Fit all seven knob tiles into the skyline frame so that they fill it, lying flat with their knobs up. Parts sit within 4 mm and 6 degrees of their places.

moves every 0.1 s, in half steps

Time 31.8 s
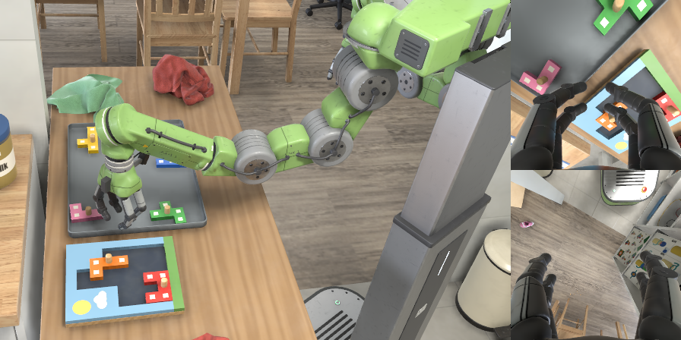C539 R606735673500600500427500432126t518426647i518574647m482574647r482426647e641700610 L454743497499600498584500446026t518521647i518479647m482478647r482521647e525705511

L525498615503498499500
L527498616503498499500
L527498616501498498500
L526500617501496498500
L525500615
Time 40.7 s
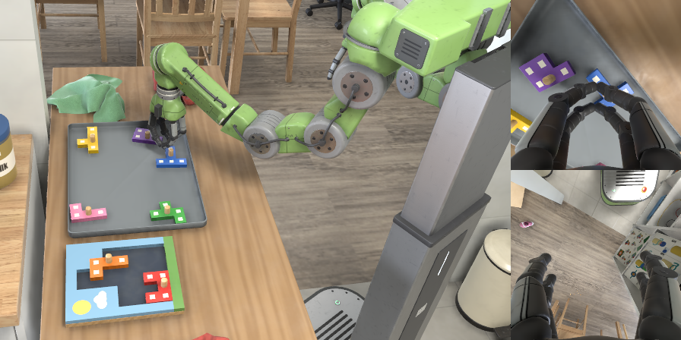C539 R606735673500600500427500432126t518426647i518574647m482574647r482426647e641700610 L470749578500600500586500449000t518507647i518495647m482493646r482505647e535714545

Li500505497
L503498499
hold
Lt500497499r500495497
Lt500502500i500499499m500500499r500500499
Lt500510500i500489500m500491500r500510500
Lt500515500i500483500m500485500r500517500
Li500484501
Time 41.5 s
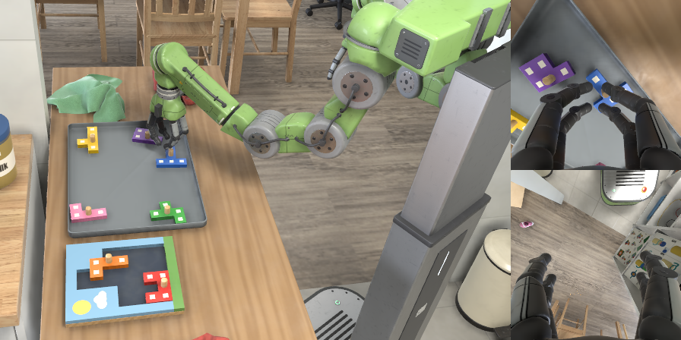C539 R606735673500600500427500432126t518426647i518574647m482574647r482426647e641700610 L470750578500600500586500449018t518519646i518484646m482484646r482515647e535713546

hold
Lt500502500i500496500
Lm500499500
hold
Lt500499500i500501500r500499500
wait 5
L501506498t500496500i500505500m500505500r500495500
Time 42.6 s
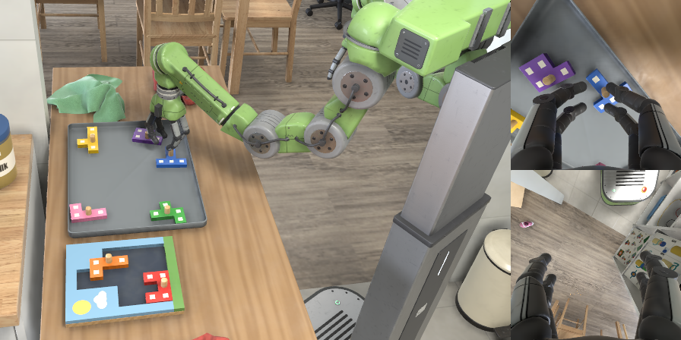C539 R606735673500600500427500432126t518426647i518574647m482574647r482426647e641700610 L470750578500600500586500449027t518522646i518479647m482478646r482521647e535713546

L501514498
L504520498i500505500r500495500
L503520499t500496500i500505500m500505500r500495500
L503516499i500505500m500505500r500495500e503506499
L501510498t500496500i500505500m500505500r500495500e503502499
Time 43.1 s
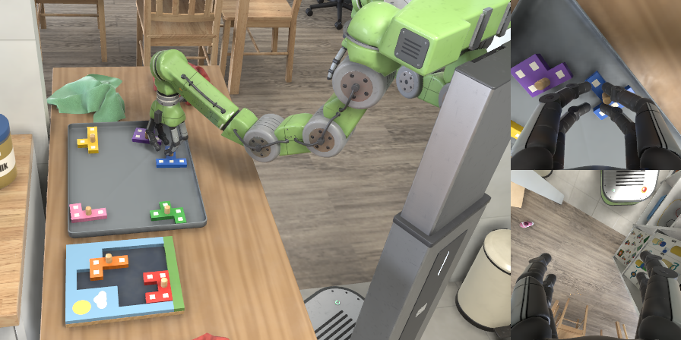C539 R606735673500600500427500432126t518426647i518574647m482574647r482426647e641700610 L470755578500600500586500449013t518515646i518486647m482485647r482514647e535716545

Lt500496501i500505500m500505500r500495500e500500500
Lt500496501i500505500m500505500r500495500
L503500499t500496500i500505500m500505500r500495500
L503500499t500494500i500505500m500505500r500495500
Lt500494500i500505500m500505500r500495500
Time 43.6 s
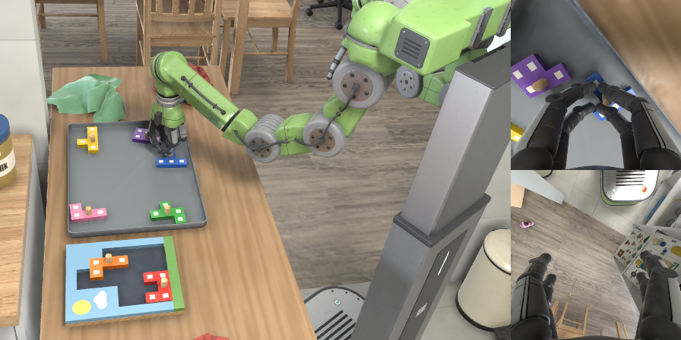C539 R606735673500600500427500432126t518426647i518574647m482574647r482426647e641700610 L470755577500600500586500449000t518509647i518493647m482492647r482507647e536716545

Lt500495500m500505500
Lt500497499i500505498m500505498r500494498
Lt500495498i500508497m500508497r500492497
Lm500507497
hold
L503492499
L503486499
L501478498
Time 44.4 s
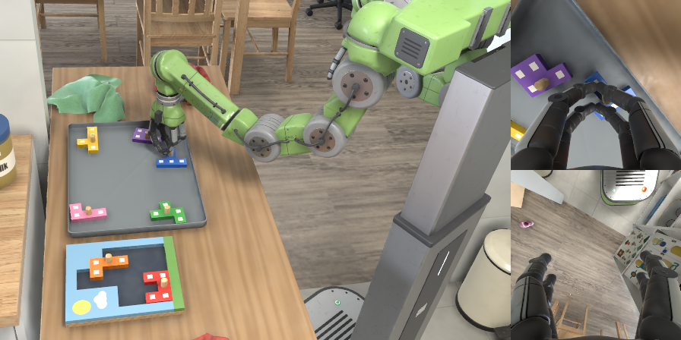C539 R606735673500600500427500432126t518426647i518574647m482574647r482426647e641700610 L470754578500600500586500449000t518507647i518495647m482493647r482506647e536716545

L501474498t500496498i500506497r500494497
L501476498m500506497
L503482499
hold
Lt500497498
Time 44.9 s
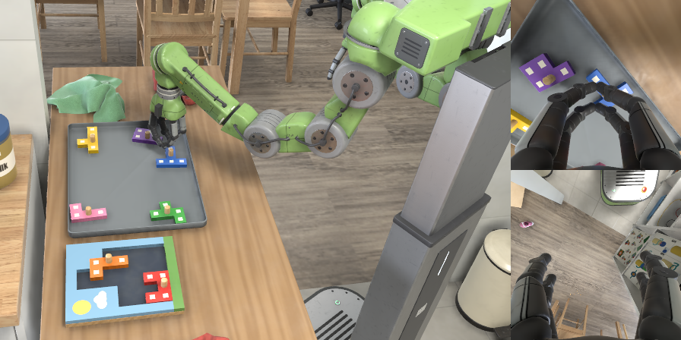C539 R606735673500600500427500432126t518426647i518574647m482574647r482426647e641700610 L470749578500600500586500449000t518507647i518495647m482493647r482506647e535713545

L501498498r500495497
Li500505497e504490498
Lm500505497
Lm500505498
Lt500497498i500504498m500504498r500495498
Lt500502499i500499499m500499499r500501499
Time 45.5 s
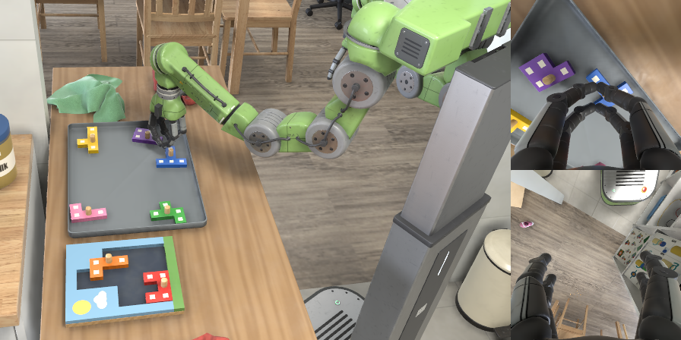C539 R606735673500600500427500432126t518426647i518574647m482574647r482426647e641700610 L470749577500600500586500449000t518507646i518495646m482493646r482506646e535712545

Lt500510500i500489500m500490500r500511500
Lt500515500i500483500m500484500r500517500
Lt500513501i500484501m500485501
hold
Lm500496500
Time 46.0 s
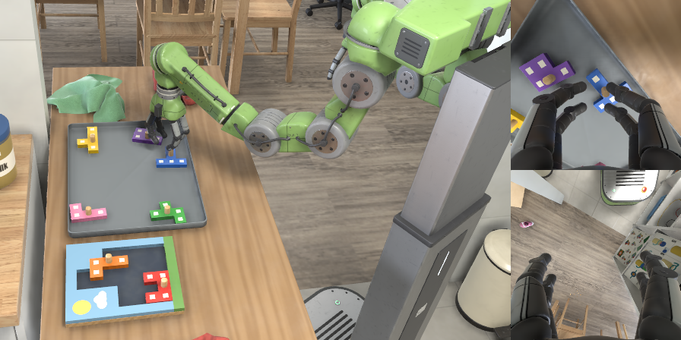C539 R606735673500600500427500432126t518426647i518574647m482574647r482426647e641700610 L470749577500600500586500449029t518522647i518478647m482477647r482523646e535712545

Li500499500m500499500r500501500
hold
Lt500499500m500501500r500499500
Li500501500
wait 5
L503506499t500495500i500505500m500505500r500495500e503498499
L503514499e503502499
L503520499t500495500i500505500m500505500e503508499
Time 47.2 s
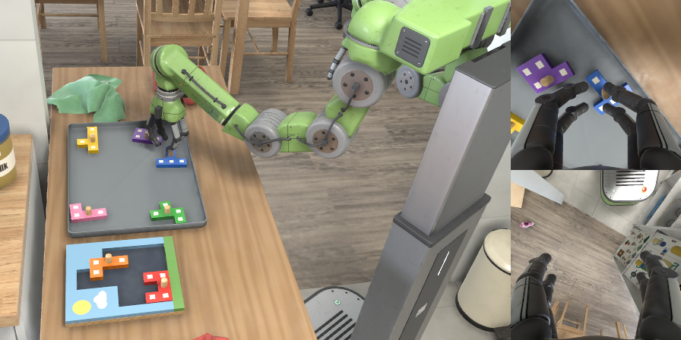C539 R606735673500600500427500432126t518426647i518574647m482574647r482426647e641700610 L470752578500600500586500449019t518517647i518482647m482482647r482518646e535712545

L503522499t500495500i500505500m500505500r500495500e503510499
L503518499t500495500i500505500m500505500r500495500e503508499
L501512498t500495500i500505500m500505500e502506501
Lt500495500i500505500m500505500r500495500e500502500
Lt500495500i500505500m500505500r500495500
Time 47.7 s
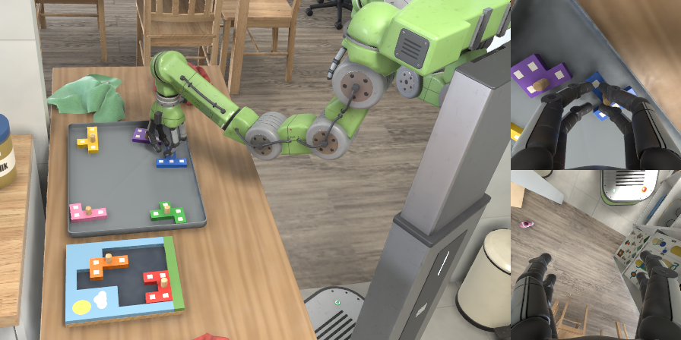C539 R606735673500600500427500432126t518426647i518574647m482574647r482426647e641700610 L470755578500600500586500449006t518510647i518489647m482488647r482512647e536714545

Lt500495500i500505500m500505500r500495500
Lt500495500i500505500m500505500r500495500
L503500499t500496500i500505500m500505500r500495500
Lt500498499i500502499m500502499r500498499
Lt500493497i500510496m500509496r500491496
Lt500495498i500507497m500506498r500494498
Lm500506498
Lr500495498
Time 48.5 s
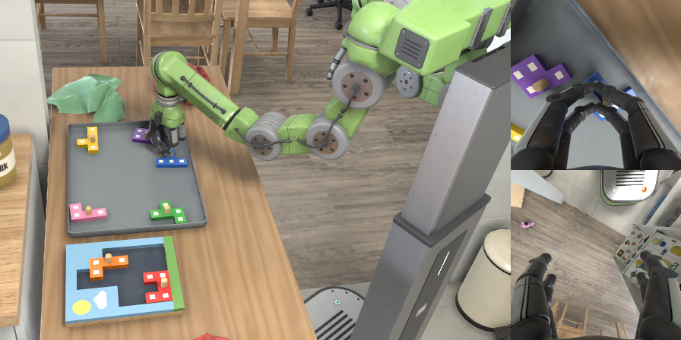C539 R606735673500600500427500432126t518426647i518574647m482574647r482426647e641700610 L470755578500600500586500449000t518505647i518493647m482494647r482507647e536714545

L501492498
L501486498
L504478498t500496498m500505498
L504474498
L503476499i500506498
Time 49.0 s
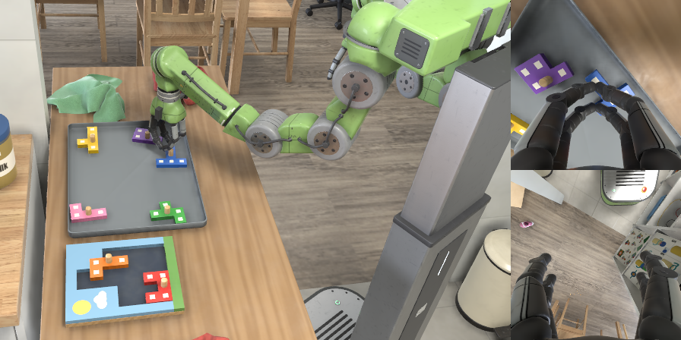C539 R606735673500600500427500432126t518426647i518574647m482574647r482426647e641700610 L470751577500600500586500449000t518505647i518493647m482494647r482506646e536712545

L500482500r500496498
Lt500497498
L501496498i500505497
hold
Lm500504498
hold
Lt500502499i500500499m500499499r500501499
Lt500511500i500490500m500490500r500509500
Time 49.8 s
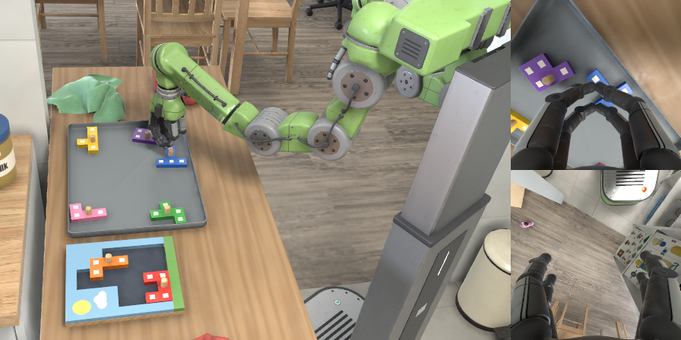C539 R606735673500600500427500432126t518426647i518574647m482574647r482426647e641700610 L470749577500600500586500449000t518506646i518493646m482494646r482507646e536711545

Lt500517500i500484500m500484500r500515500
Li500485501r500514501
hold
Lt500502500i500497500
Lr500501500
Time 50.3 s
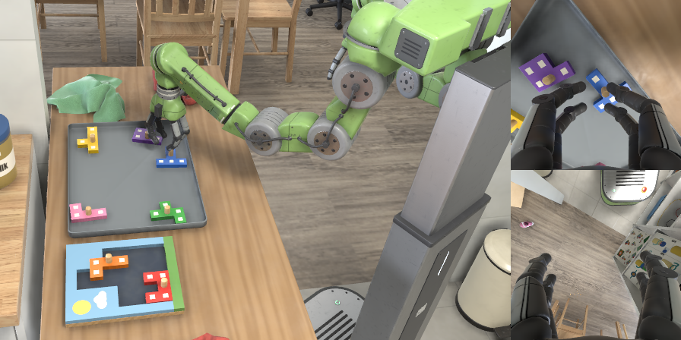C539 R606735673500600500427500432126t518426647i518574647m482574647r482426647e641700610 L470749577500600500586500449027t518522646i518478646m482478646r482522647e536711545

hold
Lt500499500i500501500
Lm500501500
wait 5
L503506499t500496500i500504500m500505500r500495500
L503514499e502504501
L501520498t500496500i500504500r500495500e503506499
L503522499t500496500i500505500m500505500r500495500e504508498
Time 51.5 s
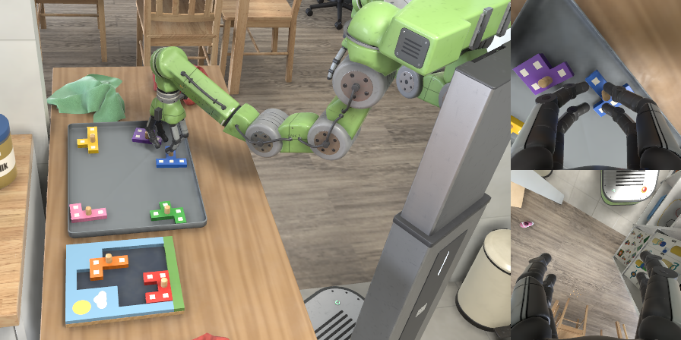C539 R606735673500600500427500432126t518426647i518574647m482574647r482426647e641700610 L470753578500600500586500449019t518517646i518482646m482483646r482517647e536712545

L503518499t500496500m500505500r500495500
L501510498t500496500i500504500r500495500
L501504498t500496500i500505500m500505500r500495500
Lt500496500m500505500r500495500
Lt500496500i500505500m500505500r500495500
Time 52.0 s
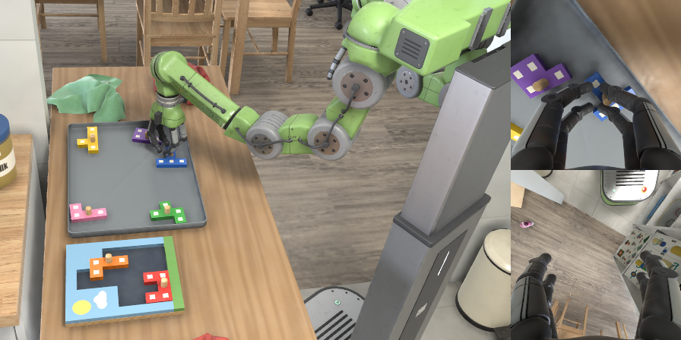C539 R606735673500600500427500432126t518426647i518574647m482574647r482426647e641700610 L470755578500600500586500449006t518511646i518489646m482490647r482510647e536713545

Lt500496500i500505500m500505500r500495500
Lt500496500i500505500m500505500r500495500
Lt500496500i500505500r500496500
Lt500496501i500504500
Lt500496498i500507497m500508496r500491496
Lt500489495i500517492m500518491r500482491
Lt500495497i500509496m500509496r500491496
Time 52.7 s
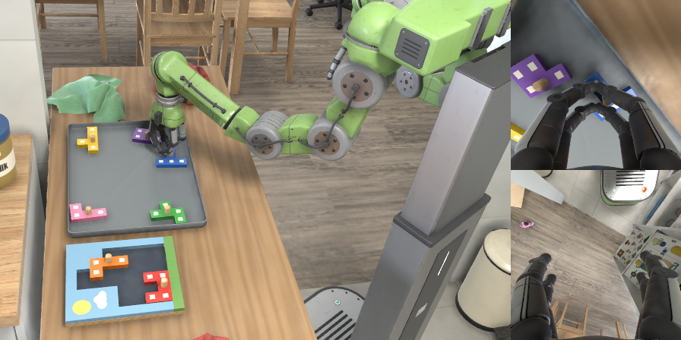C539 R606735673500600500427500432126t518426647i518574647m482574647r482426647e641700610 L470755578500600500586500449000t518506646i518495647m482494647r482505647e536713545

L503492499t500496499i500506498m500507498r500493498
L503486499t500497499r500494498
L501480498r500494497
L501474498m500506497
L503476499
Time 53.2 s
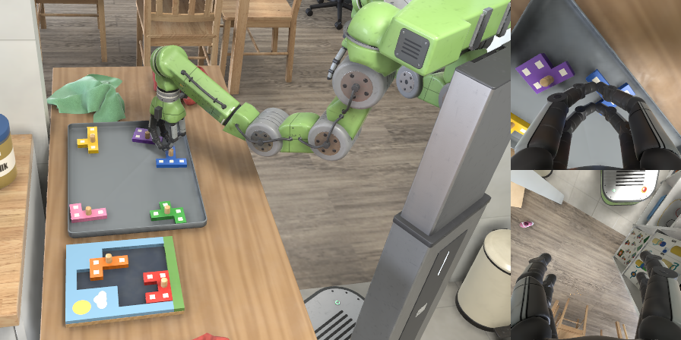C539 R606735673500600500427500432126t518426647i518574647m482574647r482426647e641700610 L470751578500600500586500449000t518506647i518494647m482494647r482506647e536711545

L503484499t500497498i500505497
L501492498
Lr500494497
L503498499i500505498
Lm500505497
Li500504498r500495497
Lt500502499i500499499m500499498r500500498
Lt500510500i500490500m500490500r500510500
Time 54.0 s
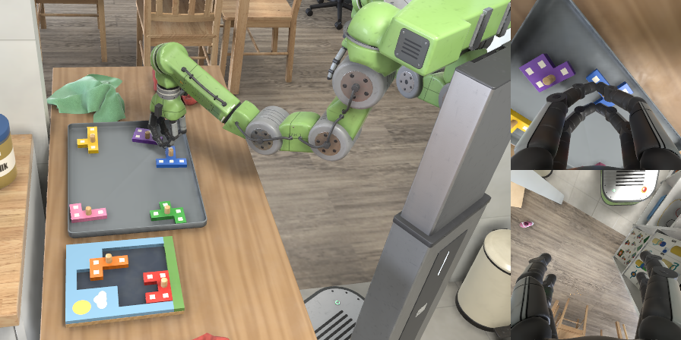C539 R606735673500600500427500432126t518426647i518574647m482574647r482426647e641700610 L470749578500600500586500449000t518507646i518494646m482494646r482507646e536710545

Lt500516500i500484500m500483500r500517500
Li500485501
hold
Lt500502500r500504500
Li500499500m500499500r500501500
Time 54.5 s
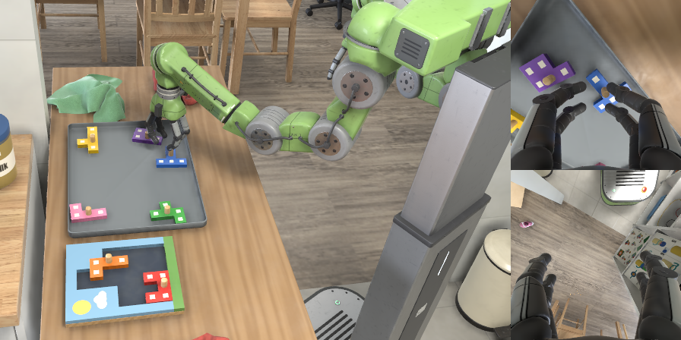C539 R606735673500600500427500432126t518426647i518574647m482574647r482426647e641700610 L470749578500600500586500449028t518522646i518478647m482478646r482522646e536710545

hold
Lr500499500
Lm500501500
Lt500499500
Lr500499500
L502498497
L503498492
L505498484
L505500473
L507500466
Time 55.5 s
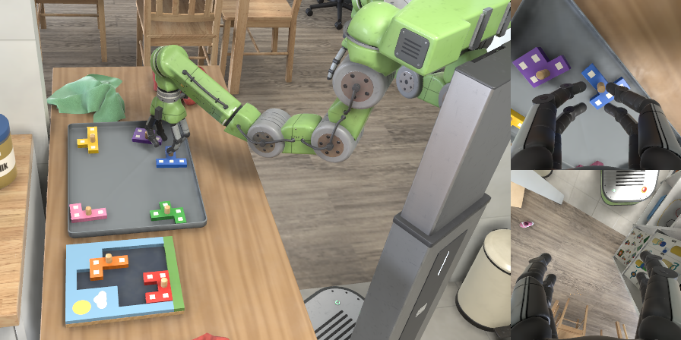C539 R606735673500600500427500432126t518426647i518574647m482574647r482426647e641700610 L470750573500600500586500449028t518522646i518478647m482478646r482522646e537711543

L507502474
L503502483
Le505490496
L501500498
hold
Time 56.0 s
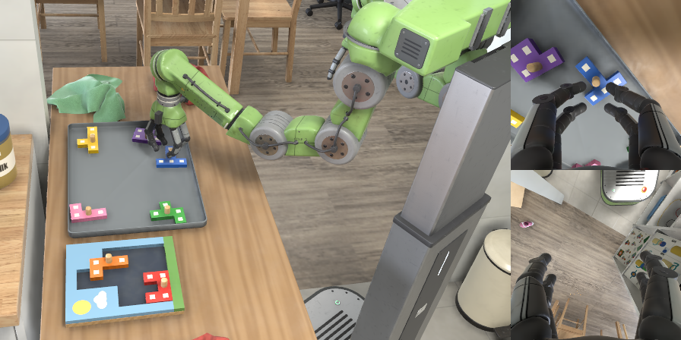C539 R606735673500600500427500432126t518426647i518574647m482574647r482426647e641700610 L471750571500600500586500449028t518522646i518478647m482478646r482522646e538711541

hold
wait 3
L503504499t500496501i500505500m500504501r500496501
L503512499
L503518499t500495500i500505500m500504500r500495500
L501518498t500494500i500505500m500506500r500494500
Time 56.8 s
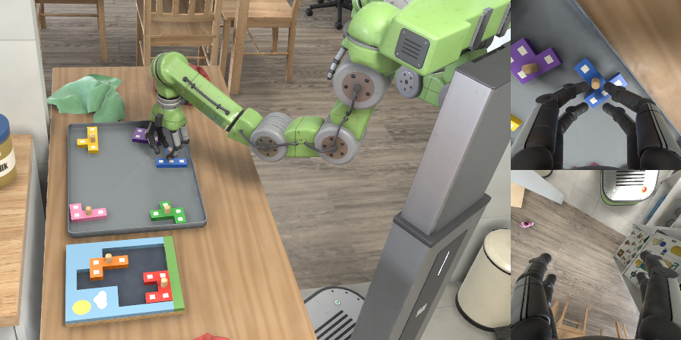C539 R606735673500600500427500432126t518426647i518574647m482574647r482426647e641700610 L471753571500600500586500449019t518518647i518482647m482481647r482518647e539712541

L501514498t500494500i500505500m500506500r500494500
L502510497t500495500i500505500r500494500
Lt500494500i500506500m500506500r500494500
L503500499t500499500i500501500m500506500r500494500
Lt500500499m500506499r500494499
